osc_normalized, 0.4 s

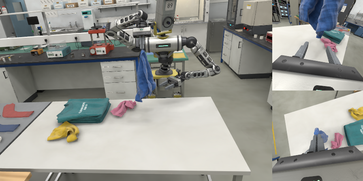R 489 -132 1291, 53 0 -85, 0 -100 0, 2. L 378 -6 967, 55 -81 -17, -83 -56 0, 61. Base. Camera 1708 -7 1571, -90 -14 -42, -11 99 -8

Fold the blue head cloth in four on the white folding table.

[0.036, -0.015, 0.011, 0.130, 0.023, -0.233, 0.95, -0.065, 0.078, 0.012, -0.001, 0.000, 0.087, -0.23, 0.000, 0.000, 0.000]
